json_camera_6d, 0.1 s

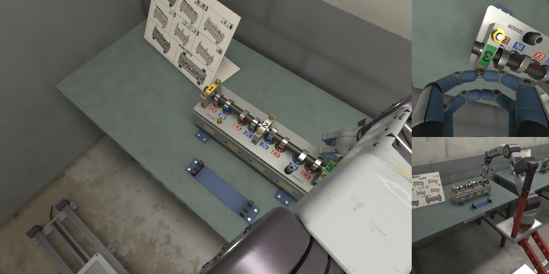R 348 41 618, 7 24 97, -96 -26 14, 8, tips 19 -12 130, 18 12 130, -18 6 129, -18 -6 129. Base. Camera 1639, -1 -42 -91
{"arm": {"position": [0.348, 0.041, 0.618], "rotation": [-0.282, 0.936, -0.212, -0.957, -0.257, 0.135], "gripper": 0.008, "thumb": [0.019, -0.012, 0.130], "index": [0.018, 0.012, 0.130], "middle": [-0.018, 0.006, 0.129], "ring": [-0.018, -0.006, 0.129]}, "base": [0.000, 0.000, 0.000]}

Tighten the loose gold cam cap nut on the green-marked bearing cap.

{"arm": {"position": [0.354, 0.045, 0.618], "rotation": [-0.599, 0.789, -0.138, -0.789, -0.551, 0.270], "gripper": 0.000, "thumb": [0.019, -0.005, 0.127], "index": [0.018, 0.000, 0.124], "middle": [-0.018, -0.003, 0.124], "ring": [-0.018, 0.003, 0.124]}, "base": [0.000, 0.000, 0.000]}
